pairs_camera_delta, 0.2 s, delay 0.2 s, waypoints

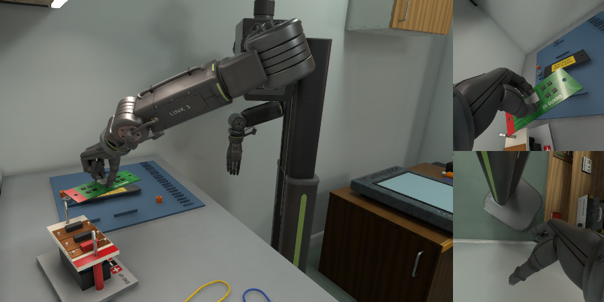R 47 58 1385, -1 57 82, -8 82 -57, 81, tips 13 -10 103, 18 89 104, 3 90 105, -11 90 102, -24 88 86. L -278 65 699, -16 91 39, 83 34 -45, 15, tips 13 -24 104, 20 -51 105, 6 -52 105, -8 -34 49, -18 -34 44. Base. Camera 1285, 3 -95 -31

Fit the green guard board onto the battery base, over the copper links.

R: position x=-1 y=+0 z=+0 thumb thumb_x=+0 thumb_y=+0 thumb_z=+0 | L: position x=+2 y=-13 z=-59 rotation rx=-0.5 ry=-25.8 rz=-11.5 grip=-14 thumb thumb_x=+1 thumb_y=-15 thumb_z=-4 index index_x=-1 index_y=+7 index_z=-2 middle middle_x=-1 middle_y=+6 middle_z=-2 ring ring_x=+0 ring_y=-1 ring_z=-1 little little_x=+0 little_y=-1 little_z=-1 | base forward=+0 left=+0 turn_left=+0.0
